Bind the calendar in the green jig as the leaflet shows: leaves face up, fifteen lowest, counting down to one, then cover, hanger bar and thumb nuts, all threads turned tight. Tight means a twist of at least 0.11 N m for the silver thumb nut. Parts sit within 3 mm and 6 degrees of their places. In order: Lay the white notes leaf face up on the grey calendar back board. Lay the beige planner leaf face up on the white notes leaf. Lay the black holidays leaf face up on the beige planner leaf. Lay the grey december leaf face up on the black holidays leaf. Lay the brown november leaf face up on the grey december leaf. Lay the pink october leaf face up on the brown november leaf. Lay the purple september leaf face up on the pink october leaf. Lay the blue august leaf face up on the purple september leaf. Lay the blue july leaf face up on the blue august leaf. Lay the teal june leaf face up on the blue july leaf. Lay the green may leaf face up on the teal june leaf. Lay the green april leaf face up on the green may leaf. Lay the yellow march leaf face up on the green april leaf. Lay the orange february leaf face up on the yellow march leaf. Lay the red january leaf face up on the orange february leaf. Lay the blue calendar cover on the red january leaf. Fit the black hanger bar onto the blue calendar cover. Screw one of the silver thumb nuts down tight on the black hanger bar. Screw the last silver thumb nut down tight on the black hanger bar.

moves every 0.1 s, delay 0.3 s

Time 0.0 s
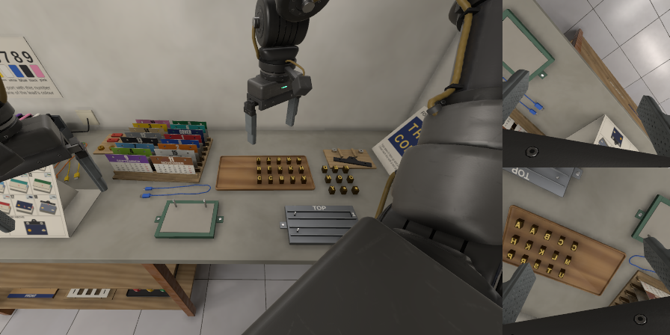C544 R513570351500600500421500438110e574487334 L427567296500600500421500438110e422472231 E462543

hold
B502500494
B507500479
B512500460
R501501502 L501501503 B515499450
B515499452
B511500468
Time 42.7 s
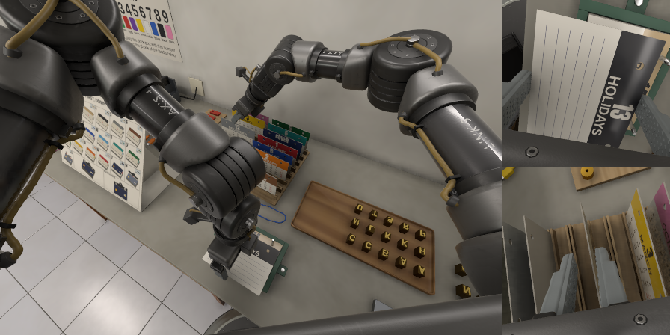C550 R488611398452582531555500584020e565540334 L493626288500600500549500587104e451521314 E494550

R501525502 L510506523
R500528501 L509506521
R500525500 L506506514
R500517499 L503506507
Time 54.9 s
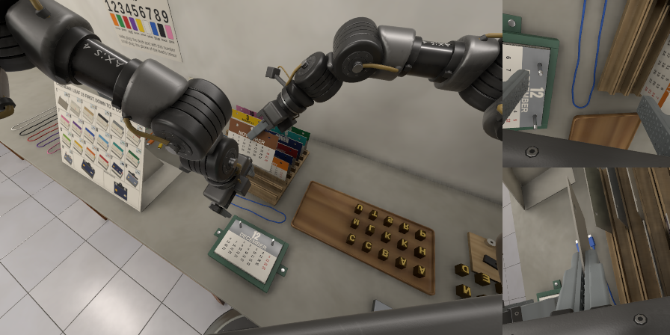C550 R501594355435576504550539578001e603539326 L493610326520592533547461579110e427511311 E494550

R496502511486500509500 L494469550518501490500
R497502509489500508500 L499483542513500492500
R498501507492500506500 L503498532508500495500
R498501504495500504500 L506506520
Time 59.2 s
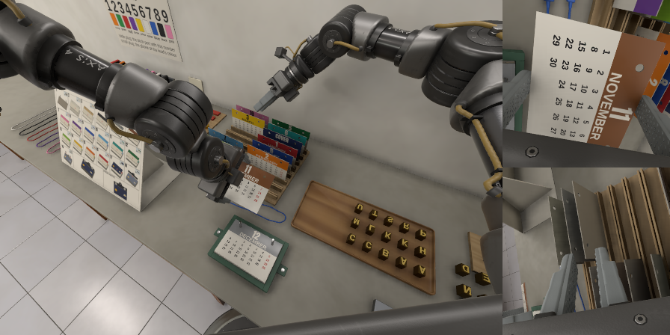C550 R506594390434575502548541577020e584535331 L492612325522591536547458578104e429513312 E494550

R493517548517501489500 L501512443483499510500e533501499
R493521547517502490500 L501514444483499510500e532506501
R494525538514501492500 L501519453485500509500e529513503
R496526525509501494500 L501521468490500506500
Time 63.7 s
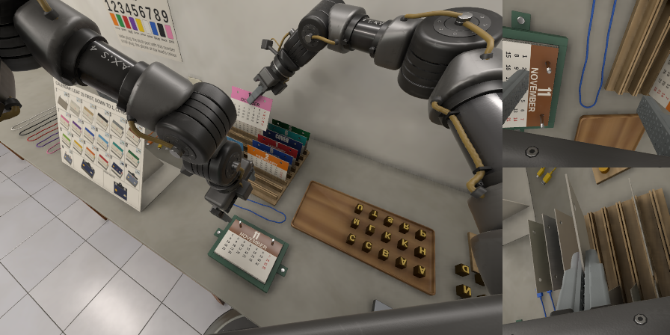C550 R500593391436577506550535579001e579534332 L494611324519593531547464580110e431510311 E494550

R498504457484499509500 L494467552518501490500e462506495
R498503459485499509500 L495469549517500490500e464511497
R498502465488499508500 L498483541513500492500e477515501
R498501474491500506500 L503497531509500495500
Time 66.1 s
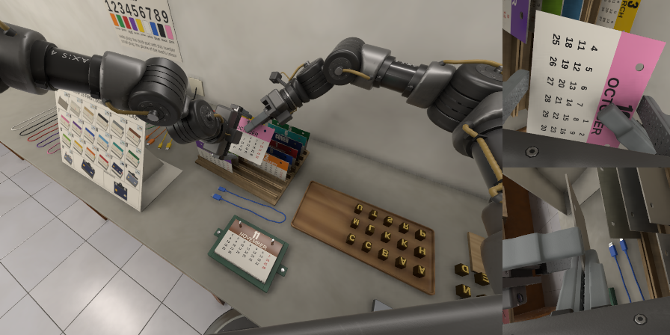C550 R498595362421559481538570561001e599549329 L494599361538569561537428559105e412521312 E494550

hold
R500500500500500500519 L500500500501500500504
hold
hold
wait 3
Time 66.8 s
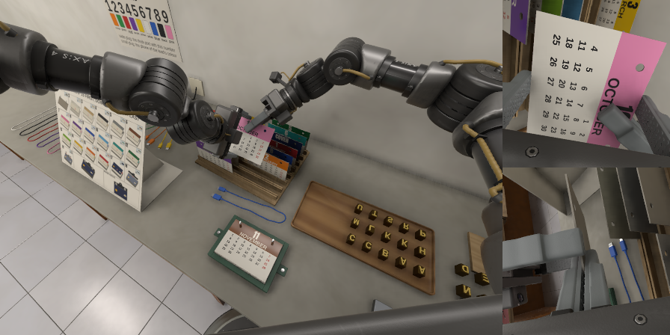C550 R498595362421559482538569561013e599549329 L494599361538569561537428559104e412521312 E494550

R501498500 L499501498
R509492502 L496508491499500500500
R517486505501500499500 L493516481498499501500
R515485507505500497500 L493520466493499504500e508497501
R505487510511501494500 L494523451488500508500e519486500
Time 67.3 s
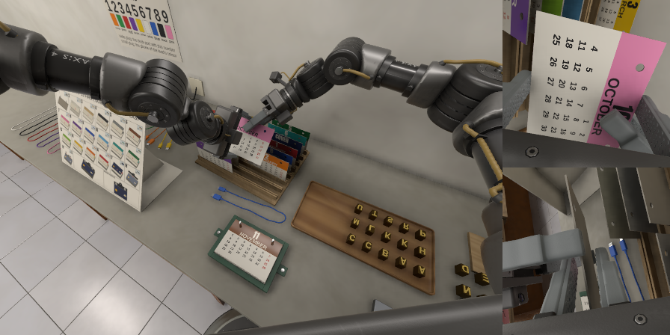C550 R499594363421559481538570561020e599549328 L494600360538569561537428559104e412522312 E494550

R489498507514501491500 L498516445485500509500e529477498
R475507505516501490500 L500514443484499510500
R466514503516501490500 L501512443483499511500
R465514504516501490500e468488508 L501512443483499511500
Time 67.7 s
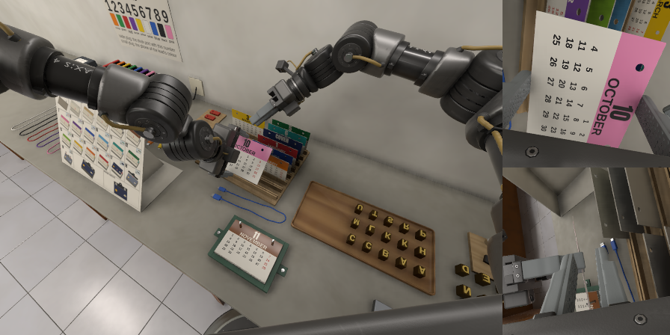C550 R501590366426566489543559568020e599542328 L492608344533579552541438567104e417519313 E494550

R466514504516501490500e464488508 L501512443483499511500
R467513504516501490500e461488507 L501511443483499511500
R467513503516500490500 L501511442482499510500
R466514503516501490500 L501511442482499510500
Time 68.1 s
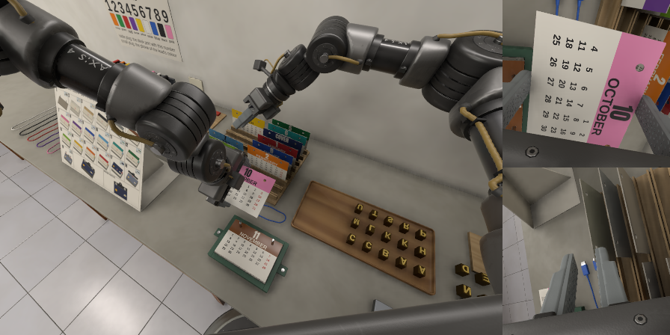C550 R488595367435576505550537578020e587538331 L492613322520592534547461579104e431512312 E494550

R466517504516501490500 L501513443483499510500e533503499
R469521504515501491500 L500516447484500510500e533508500
R478524503511500493500 L501520460488500507500e526515503
R488525502507501496500 L502521475492500504500
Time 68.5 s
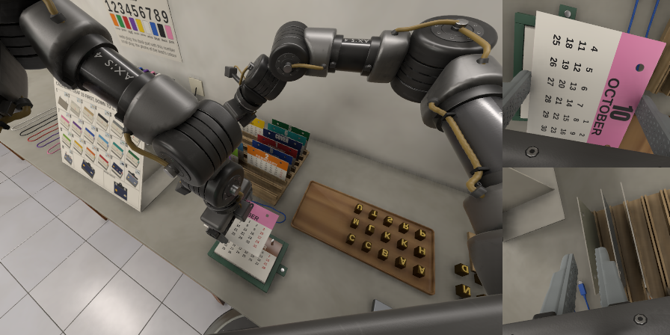C550 R475601369446581522554513583020e570535333 L493617300507599512549486586104e443511311 E494550

R496520501 L501518489
R499513500 L500512497
R500505500
L500501500500500500500
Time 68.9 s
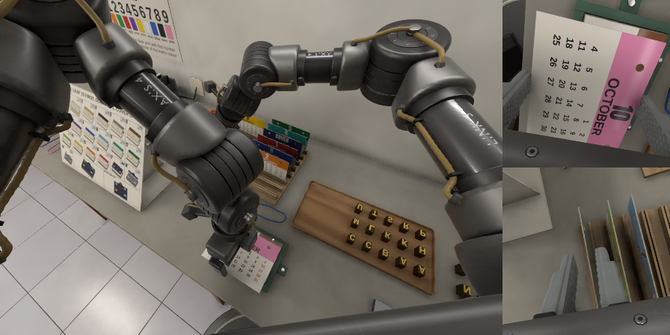C550 R469610370452582532555500584020e561538334 L493625289500600500550500587104e451517313 E494550

L500500499
hold
hold
R500508500501499499500 L504502509
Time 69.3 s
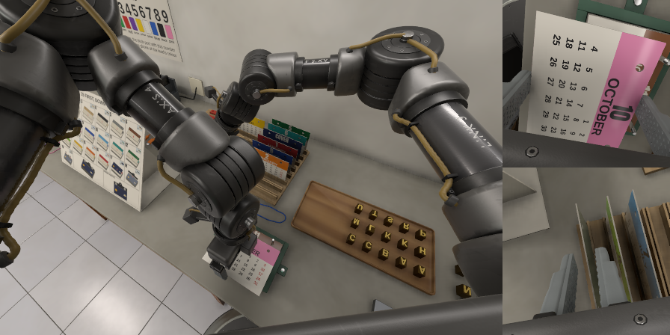C550 R469611370452582532555500584020e561539334 L493626289500600500550500587104e451519314 E494550

R500517499 L507504518
R499525499501500499500 L509506523
R500528500 L508507521
R500525500 L507507514
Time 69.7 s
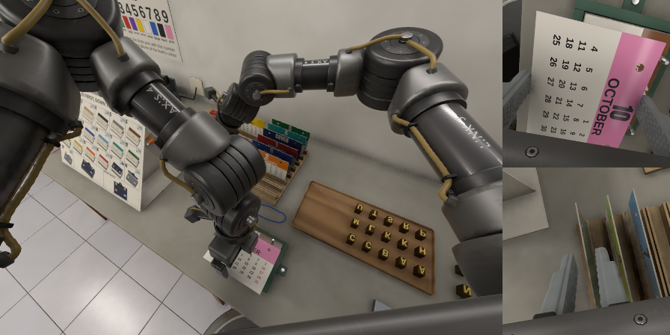C550 R469614370452582532554499584020e560541334 L494627292500600500550500587104e451520314 E494550

R500518499 L504506507
R500508499 L502506502
R500505499500500500480 L500507500
R500502500 L500507500
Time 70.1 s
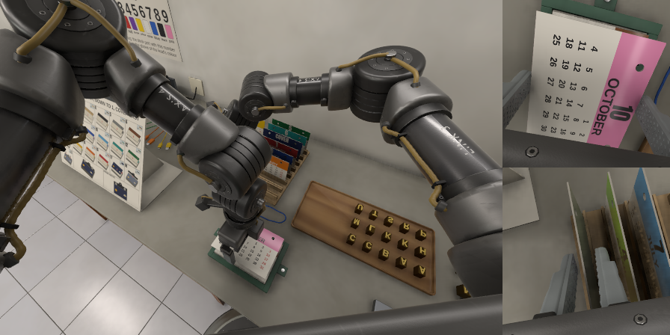C550 R469623369453582532555498584020e559547334 L497630297500600500550500587104e451523315 E494550

R500502500 L500507500
L500510500
L500513499
L500515499
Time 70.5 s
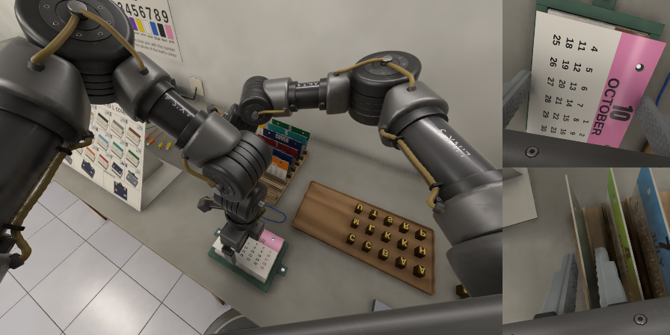C550 R469625369453582532555498584005e559548335 L497632298500600500550500587104e452525315 E494550

L499514500e503510502
L500510500e501506502
R500499500 L500505500500500500510e501503501
R499493500 L500501500
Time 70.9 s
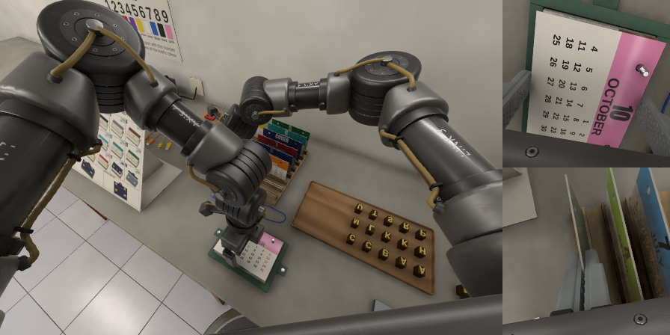C550 R469625369453582532555498584001e559548335 L497638298500600500550500587104e453530317 E494550

R499485499
R499471499
R500459499
R500451500
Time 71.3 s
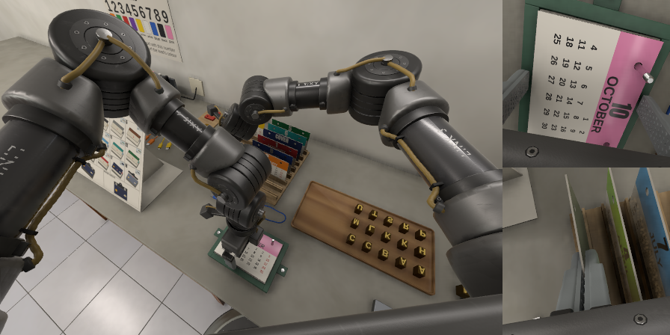C550 R469623369453582533555498584001e559547334 L497640298500600500550500587110e453531317 E494550

R501451500e502465495 L500498499
R502452499499500500500e504466494 L500491499
R504454499497499501500e508471494 L500480501
R511467497493499505500e519485497 L499466509503500498500
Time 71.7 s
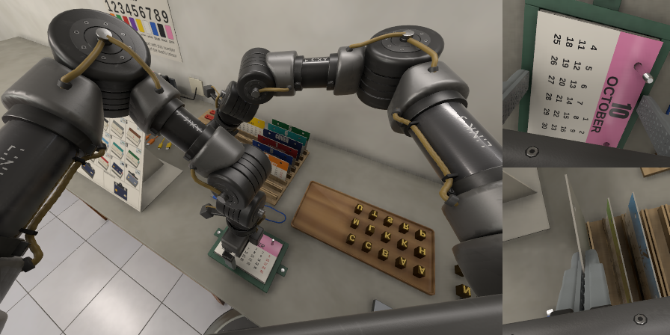C550 R469606369453582533555498584001e560535333 L497639298500600500550500587110e453531317 E494550

R518483496489500507500 L498456519506500496500
R522497495486500509500 L496456533511500493500
R521502495485499509500 L495462544515501491500e468469491
R521504495485499509500 L494468549518501490500e466476492
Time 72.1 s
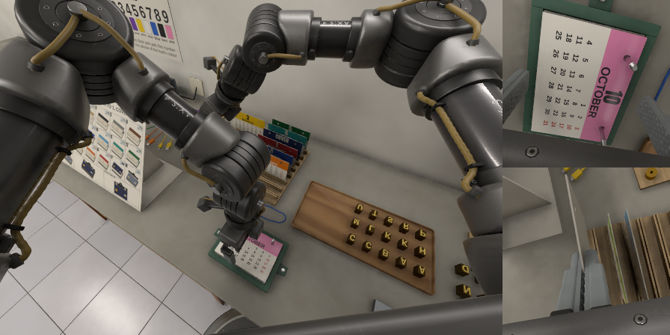C550 R473592369448582526554508584001e567528332 L497628301503600504550496587110e449521315 E494550

R521503495486499509500 L493468551518501490500e465482492
R522503494486499509500 L493468550518500489500e462488493
R521502494486499509500 L494467550518500489500
R521502495485500509500 L493468550518501490500
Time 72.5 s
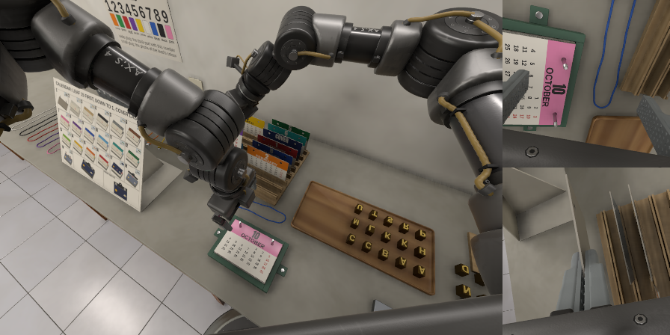C550 R481593366438578509551531580001e580534332 L494614319515596525549471582110e435511311 E494550

R521503495485500509500 L493468550518501490500
R522502495485499509500 L493468551518500489500e462505495
R521502495486499509500 L495470549517500490500e466509496
R518501496489499508500 L499483542514500492500e478514501
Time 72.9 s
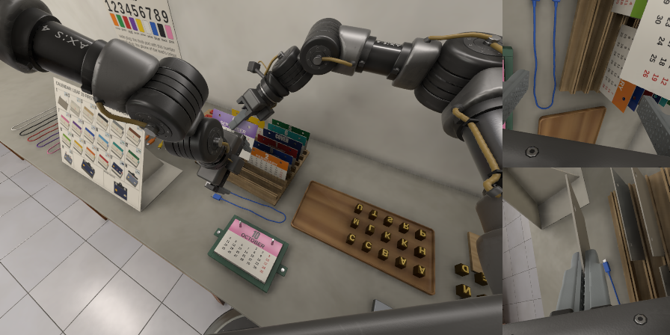C550 R490594364429570495546552572001e590542331 L492601339528584546544446572110e420509309 E494550

R514501497491500506500 L504497531509500495500
R508500498494500504500 L505506519
R504501499 L505506510
R502500499 L502504504
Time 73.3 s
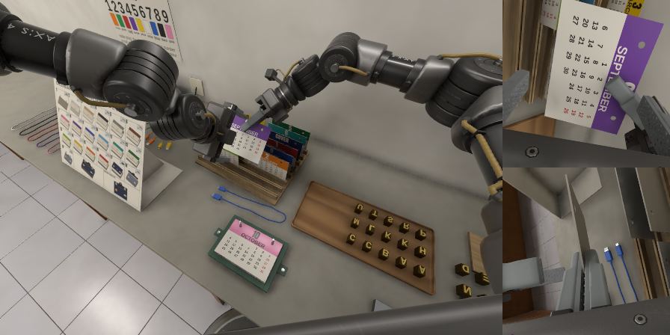C550 R497595363422561483539567563001e598548329 L491594355537571561537429560110e411514309 E494550

hold
L500500499
hold
hold
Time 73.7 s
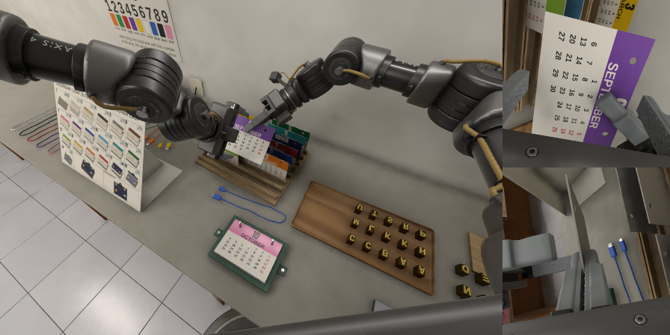C550 R498595362421559482538569561001e599549329 L492595358537570561536428559110e412516310 E494550

L503504503500501500500
L506508507
L506509508500501499500
L505507507
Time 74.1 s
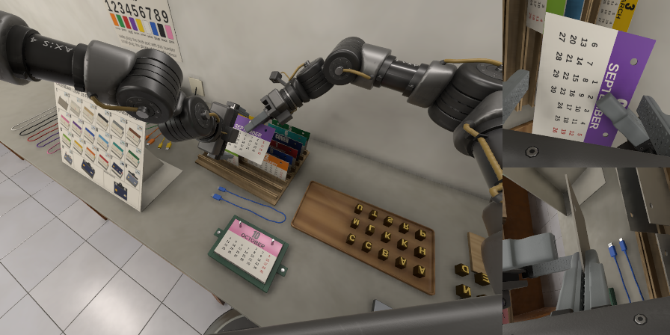C550 R498595362421559482538569561001e599549329 L492596358537570561536428559110e412517310 E494550

L502505504
hold
L501500500
hold
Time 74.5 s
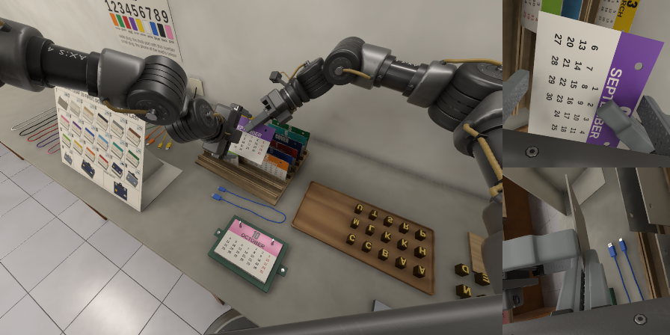C550 R498595362421559482538569561001e599549329 L494599361538569561536428559110e413520312 E494550

L500500500500500500487
hold
hold
hold
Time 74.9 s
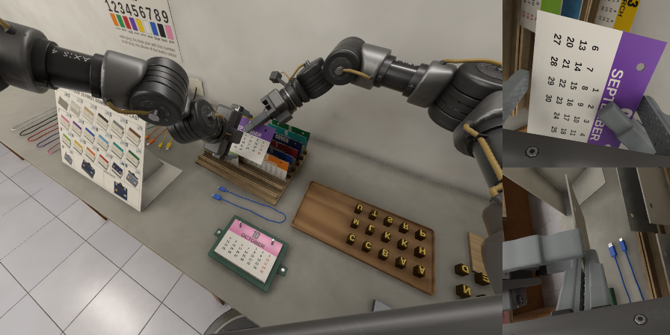C550 R498595362421559482538569561001e599549329 L495599361538569561536428559110e413521312 E494550

hold
hold
L500500500500500500504
R500500500
R500500500500500500519
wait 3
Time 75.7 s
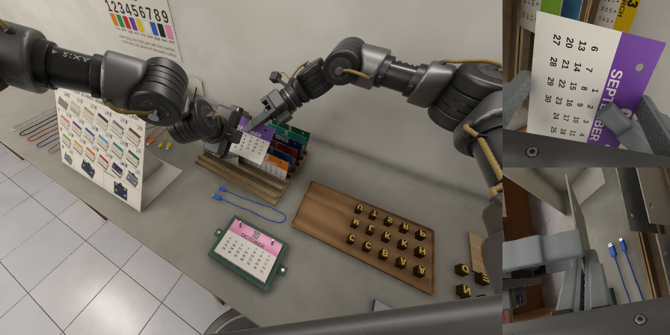C550 R498595362421559482538569561001e599549329 L495599361539569561536428559104e413521312 E494550

hold
hold
R505496501 L498504495
R515489503 L494512487500500501500
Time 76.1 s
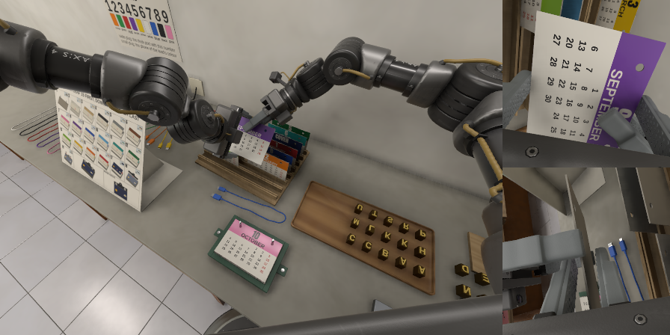C550 R498595362421559482538569561020e599549329 L495599361538569561536428559104e413521312 E494550

R525484506502500499500 L492519473496500503500
R531485507507500496500 L494521459491500505500e512492500
R529492507511500493500 L498519448487499508500
R520503504514500491500 L500515444485499510500
R511511502515501490500 L501513443484499511500
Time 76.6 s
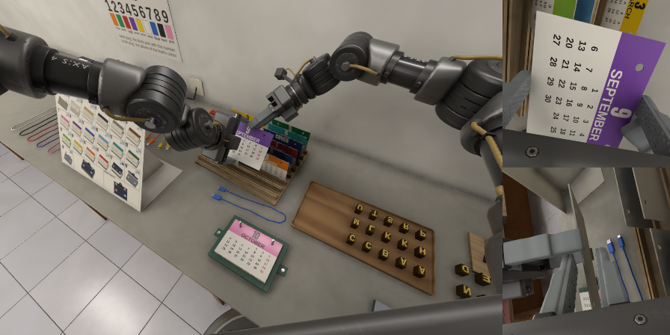C550 R505591364422560483539568563020e604545326 L493604354537572559538431561105e413521312 E494550

R507514503516501489500 L500512444483499510500e535481497
R506514503516501489500 L500512444483499510500e535484497
R507513503516500490500 L500512442482499511500e536486496
R508513502516500490500 L501512442483499511500
